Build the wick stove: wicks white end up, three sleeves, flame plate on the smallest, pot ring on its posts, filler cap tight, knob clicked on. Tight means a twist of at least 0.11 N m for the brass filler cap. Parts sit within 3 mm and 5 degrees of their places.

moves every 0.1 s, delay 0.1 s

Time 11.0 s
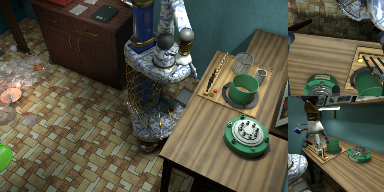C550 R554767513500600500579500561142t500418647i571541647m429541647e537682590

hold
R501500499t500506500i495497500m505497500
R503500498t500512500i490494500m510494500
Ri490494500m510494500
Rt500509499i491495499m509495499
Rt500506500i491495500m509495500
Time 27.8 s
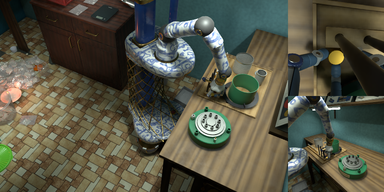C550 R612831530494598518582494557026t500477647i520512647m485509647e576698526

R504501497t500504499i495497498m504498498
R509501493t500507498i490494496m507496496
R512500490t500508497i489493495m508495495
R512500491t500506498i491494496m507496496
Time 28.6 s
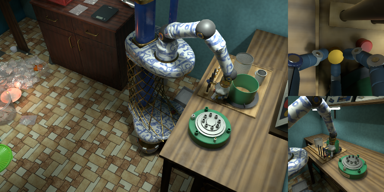C550 R619831525494598518582495557023t500477646i519511646m487507646e578701524

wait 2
Rt500503499i496497499m503499499
Rt500499500i500500501m501500500
Ri501500500m499500500
Rt500498500i501501500m499501500
Rt500498500i501501499m498501499
hold
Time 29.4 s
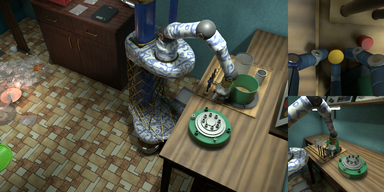C550 R620831525494598518582494557026t500476646i521512647m486508646e578702524

Rt500498500
hold
R500495499t500496501i501500500m499501501
R500487499
R500482500t500496501i502501500m494503501
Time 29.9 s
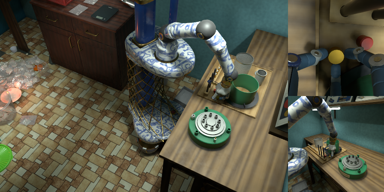C550 R620830525494598518582494557029t500474646i521513646m485508645e578701524

R500482500t500499500i502501500m492504500
R500486500500493499500m493504500
R500492500498479496500
R500497500497468494500t500501500i501500500
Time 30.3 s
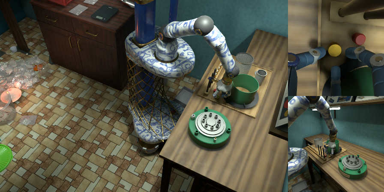C550 R620823525494598517580494560037t500472647i523514646m478512646e575697526

R500498500496464494500
R500498500496463494500
R500498500496463494500
R499498500495463495500
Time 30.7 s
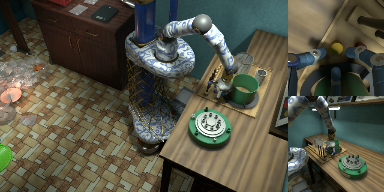C550 R620822524497599510540492591038t500472647i524514646m477513646e572695526

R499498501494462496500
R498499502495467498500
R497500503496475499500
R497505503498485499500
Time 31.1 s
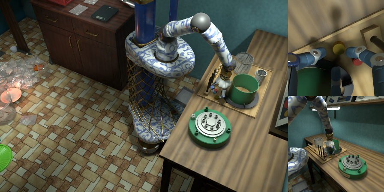C550 R619822525499600502487498599038t500473647i524514646m477513646e571693527

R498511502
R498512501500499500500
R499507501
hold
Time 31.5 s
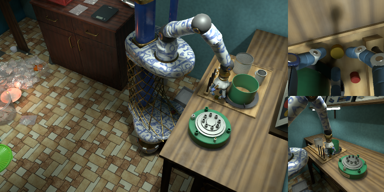C550 R618825525500600500474500596038t500473647i524514646m477513646e572695526

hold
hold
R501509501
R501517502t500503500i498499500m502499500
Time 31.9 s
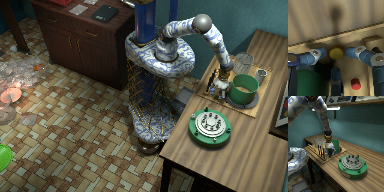C550 R618826526500600500474500597038t500473647i524514646m477513646e573695526

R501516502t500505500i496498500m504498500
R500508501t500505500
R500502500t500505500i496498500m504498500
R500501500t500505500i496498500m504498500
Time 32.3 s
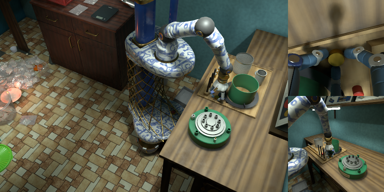C550 R619831526500600500474500597030t500477647i521512646m480511646e576698525

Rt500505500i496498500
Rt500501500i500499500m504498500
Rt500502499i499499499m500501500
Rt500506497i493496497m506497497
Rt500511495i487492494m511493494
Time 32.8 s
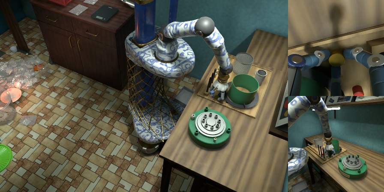C550 R619831526500600500474500597026t500480647i520512647m483510647e576698526

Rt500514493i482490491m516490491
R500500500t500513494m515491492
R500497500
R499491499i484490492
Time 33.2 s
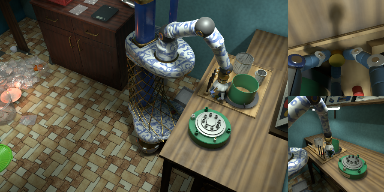C550 R619831526500600500474500597023t500481646i518512646m484509646e576698526

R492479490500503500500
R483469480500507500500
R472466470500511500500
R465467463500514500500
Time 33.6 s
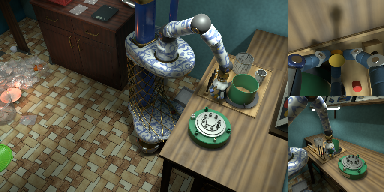C550 R615823522500600500479500598023t500481646i518511646m484509646e569693526

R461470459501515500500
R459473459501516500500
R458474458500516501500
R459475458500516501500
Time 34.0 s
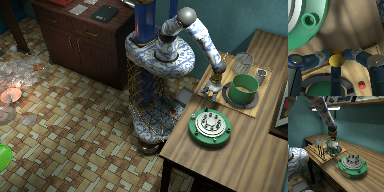C550 R600811506501600500500500600023t500481646i518511646m484509646e551686527

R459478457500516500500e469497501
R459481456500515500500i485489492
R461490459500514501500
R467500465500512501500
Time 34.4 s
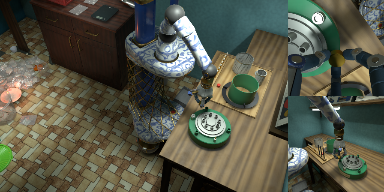C550 R582801487501600500523500597023t500481646i518511646m484509646e537683528

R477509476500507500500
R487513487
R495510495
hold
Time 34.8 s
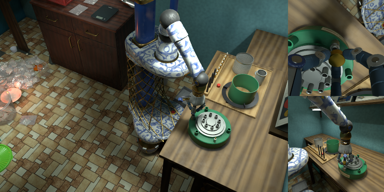C550 R572804476501600501534499594023t500481646i518511646m484509645e532687524

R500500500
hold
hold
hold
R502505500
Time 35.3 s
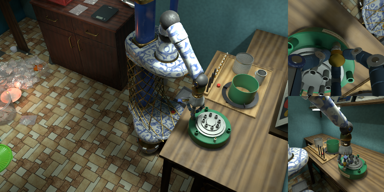C550 R572804476501600500534499594023t500481646i518511646m484509645e533688524

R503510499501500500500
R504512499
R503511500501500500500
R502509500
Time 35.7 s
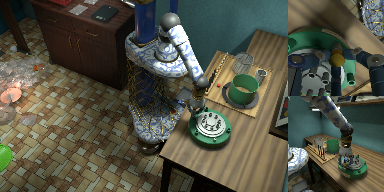C550 R573808476500600501534498594023t500481646i518511646m484509645e533690521

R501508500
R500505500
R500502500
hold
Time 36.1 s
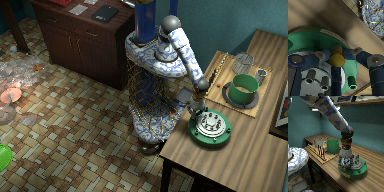C550 R573811476500600502534498594022t500481646i518511646m484509645e534692519

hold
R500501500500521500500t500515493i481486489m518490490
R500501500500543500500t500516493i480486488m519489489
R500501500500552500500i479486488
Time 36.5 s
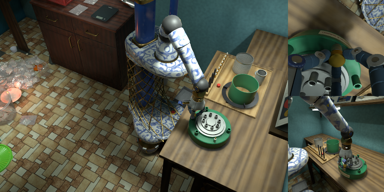C550 R573811476501600502552498585022t500481646i519510646m485510645e535692520

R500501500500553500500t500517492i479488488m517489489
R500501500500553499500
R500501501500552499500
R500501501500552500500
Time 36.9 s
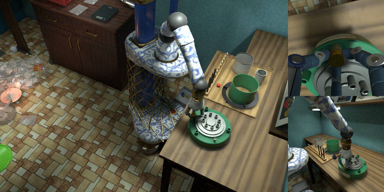C550 R573812475502600501597498524022t500481646i519509646m486509645e542689522

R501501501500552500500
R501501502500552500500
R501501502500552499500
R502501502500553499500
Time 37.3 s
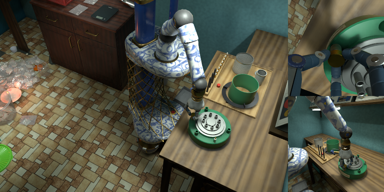C550 R572812476502600499587498450022t500481646i518510645m485509645e548687525

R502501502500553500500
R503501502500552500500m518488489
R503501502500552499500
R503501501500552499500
